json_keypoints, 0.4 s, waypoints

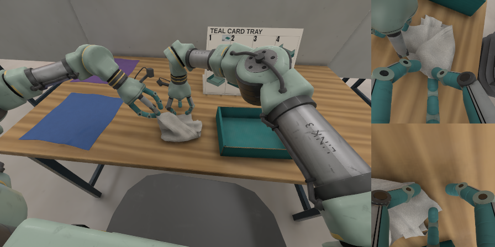R 570 107 825, 1 -1 -100, 68 -73 1, 45, tips 0 -31 146, 26 15 146, -26 16 147. L 469 176 897, 1 -63 -78, -62 -61 49, 16, tips 0 6 145, 26 -15 147, -10 -6 146. Base. Head 9 49. Camera 104 15 1278, 65 10 -75, 15 -99 0
{"right": {"points": [569.5, 108.2, 944.8, 548.1, 131.1, 824.5, 592.4, 83.6, 825.2], "thumb": [0.0, -30.5, 146.2], "index": [26.1, 15.4, 146.4], "middle": [-26.4, 15.5, 146.8]}, "left": {"points": [468.0, 251.9, 990.3, 457.7, 165.6, 905.7, 479.7, 187.4, 888.3], "thumb": [0.0, 5.6, 145.0], "index": [25.8, -15.0, 146.8], "middle": [-10.1, -6.3, 146.3]}, "base": [0.0, 0.0, 0.000], "head": [0.149, 0.849]}

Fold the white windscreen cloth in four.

{"right": {"points": [567.6, 106.9, 942.1, 546.4, 129.8, 821.7, 590.6, 82.4, 822.4], "thumb": [0.0, -30.6, 146.2], "index": [26.1, 15.6, 146.4], "middle": [-26.5, 15.6, 146.7]}, "left": {"points": [467.9, 251.9, 990.4, 462.1, 170.0, 902.2, 475.2, 182.9, 891.9], "thumb": [0.0, 1.2, 142.7], "index": [25.9, -15.2, 146.9], "middle": [-2.0, -1.2, 141.9]}, "base": [0.0, 0.1, 0.000], "head": [0.152, 0.850]}
